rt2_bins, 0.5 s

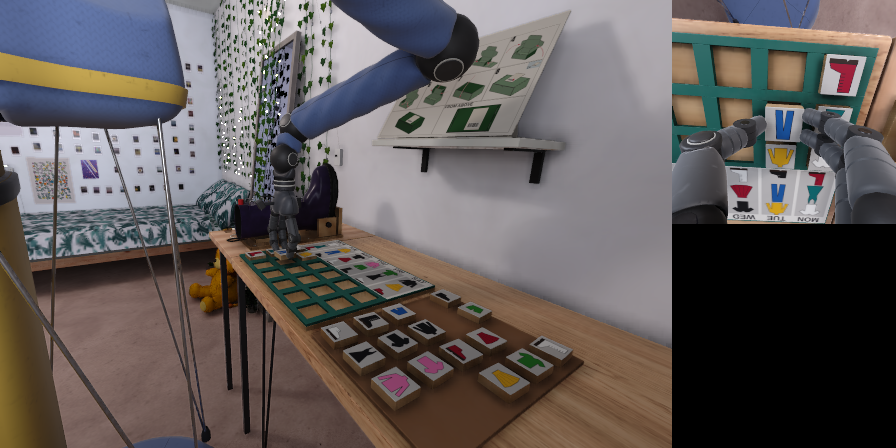R 470 20 792, 1 0 -100, 17 99 0, 44, tips 0 -34 176, 15 33 178, -15 33 178. Camera -17 -719 1083, 66 71 -23, 74 -68 4

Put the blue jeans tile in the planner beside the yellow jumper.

0 128 127 124 128 128 127 206 128 128 128 128 128 128 128 128 128
